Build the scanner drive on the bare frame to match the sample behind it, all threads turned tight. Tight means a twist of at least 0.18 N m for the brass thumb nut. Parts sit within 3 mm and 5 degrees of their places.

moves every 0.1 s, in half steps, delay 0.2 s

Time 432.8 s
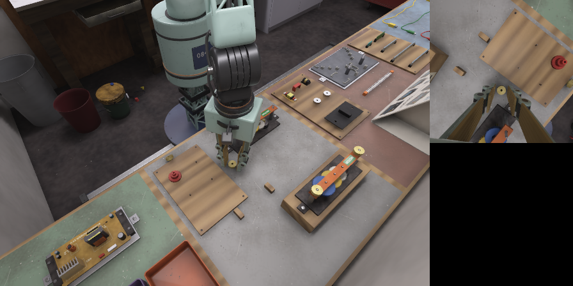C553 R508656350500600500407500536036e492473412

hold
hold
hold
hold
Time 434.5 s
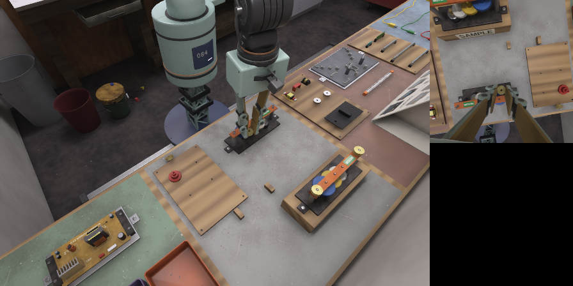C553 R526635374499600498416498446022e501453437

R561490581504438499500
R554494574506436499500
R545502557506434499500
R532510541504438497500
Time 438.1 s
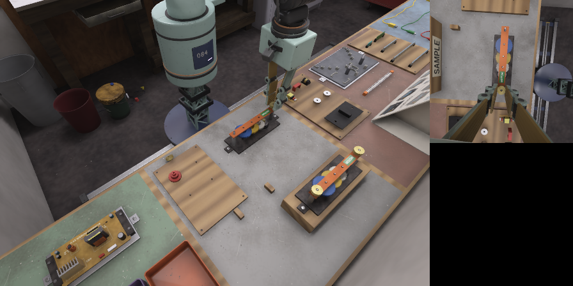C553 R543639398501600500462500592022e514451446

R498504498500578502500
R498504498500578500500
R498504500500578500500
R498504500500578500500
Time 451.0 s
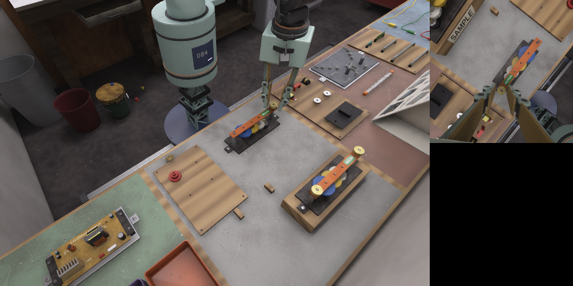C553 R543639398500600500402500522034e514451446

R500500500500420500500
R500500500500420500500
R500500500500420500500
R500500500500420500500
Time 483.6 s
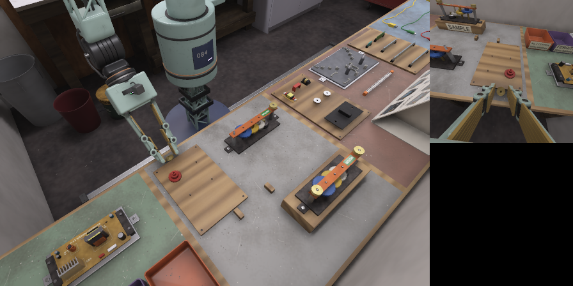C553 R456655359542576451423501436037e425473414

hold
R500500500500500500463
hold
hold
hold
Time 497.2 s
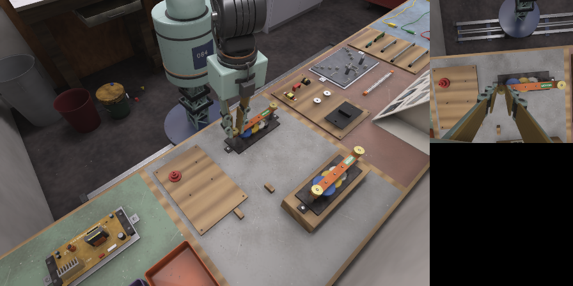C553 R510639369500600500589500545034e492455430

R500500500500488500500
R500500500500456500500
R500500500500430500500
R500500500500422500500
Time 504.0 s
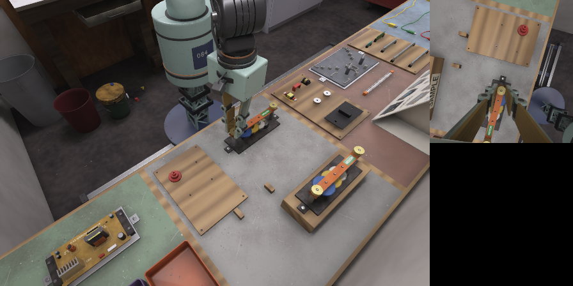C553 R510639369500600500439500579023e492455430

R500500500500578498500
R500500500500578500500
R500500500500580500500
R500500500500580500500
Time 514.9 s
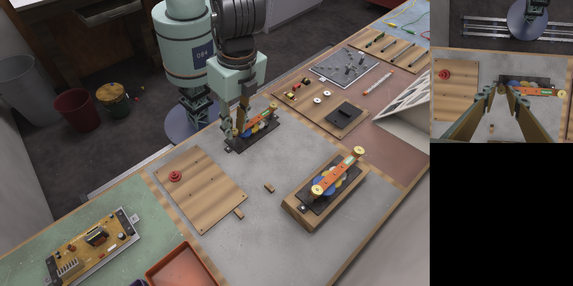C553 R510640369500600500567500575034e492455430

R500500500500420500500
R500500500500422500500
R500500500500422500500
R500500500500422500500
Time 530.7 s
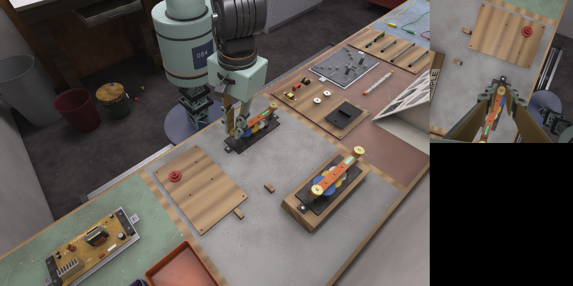C553 R510640370500600500432500574024e492456430

R500500500500578500500
R500500500500578500500
R500500500500576500500
R500500500500576500500
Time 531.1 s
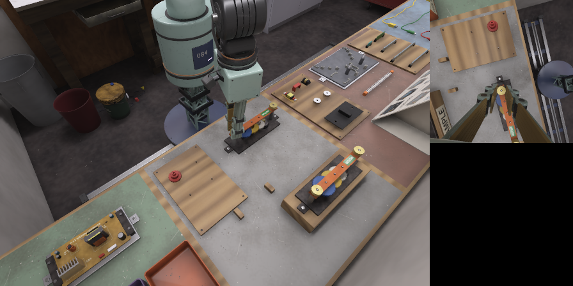C553 R510640369500600500493500600024e492456430

R500500500498578500500
R500500500498566500500
R500500500500534500500
R500500500502510500500
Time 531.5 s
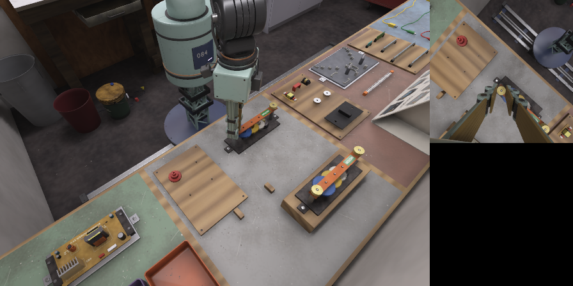C553 R510640370500600499541501591024e492456430

hold
hold
R500500500500532500500
R500500500500564500500
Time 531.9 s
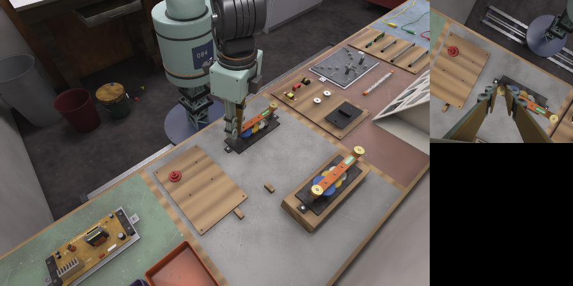C553 R510640369500600500549500587023e492456430

R500500500500576500500
R500500500500572500500
R500500500500546500500
R500500500500518500500
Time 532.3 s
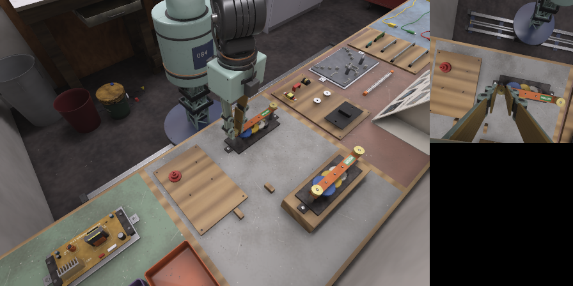C553 R510640369500600500582500557025e492456430

hold
hold
R500500500500500500535
hold
hold
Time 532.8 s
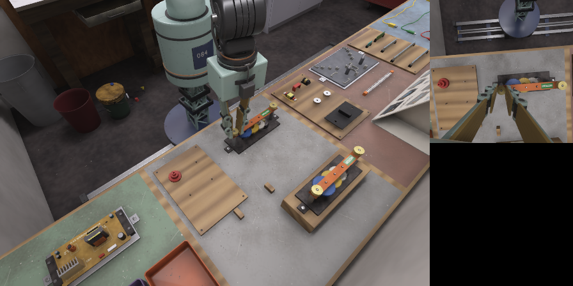C553 R510640369500600500589500545024e492456430

hold
hold
hold
R500496500
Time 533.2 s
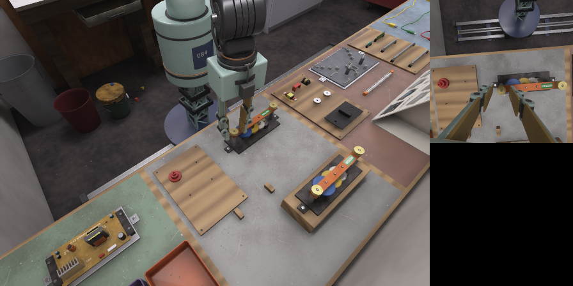C553 R510640369500600500589500545060e492456430

R500482500
R500464502
R497442507
R495428517
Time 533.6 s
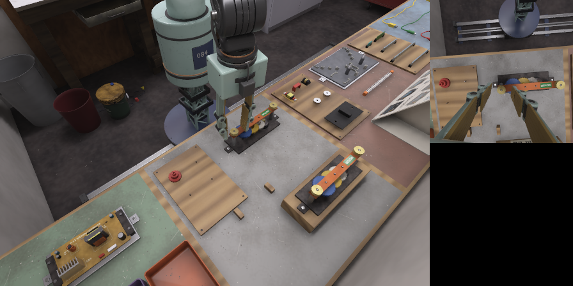C553 R510636370500600500589500545059e491453433

R490426534
R486432549
R484442558
R483454556
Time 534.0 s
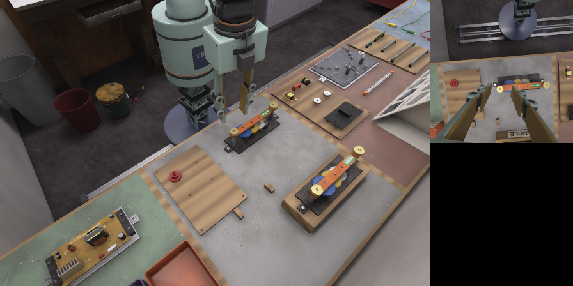C553 R507619378500600499589500545059e487443447

R487470543
R492482526
R496492511
hold
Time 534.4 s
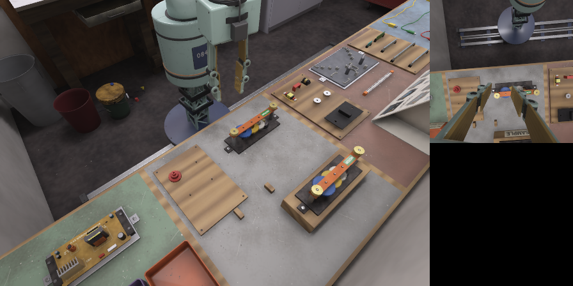C553 R505613386500600499589500545059e484436458

R500502500
hold
hold
hold
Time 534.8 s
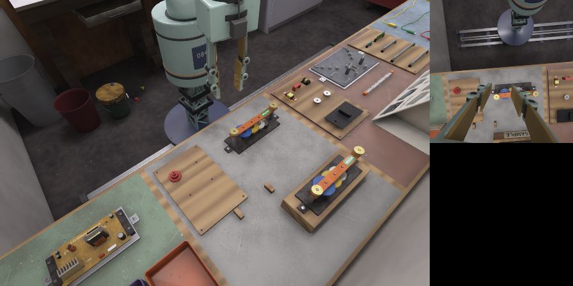C553 R505612386500600500589500545059e484436457

hold
hold
hold
hold
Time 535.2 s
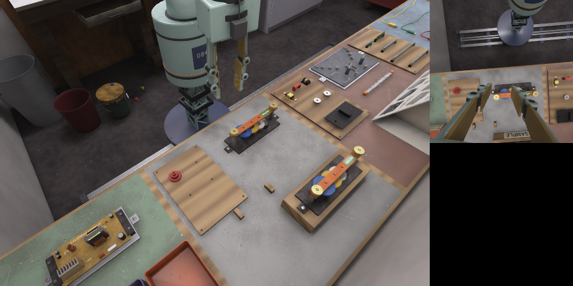C553 R505613386500600500589500545059e484436457

hold
hold
hold
hold
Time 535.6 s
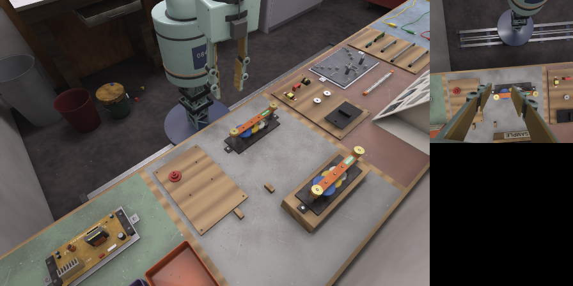C553 R505613386500600500589500545059e484436457

done
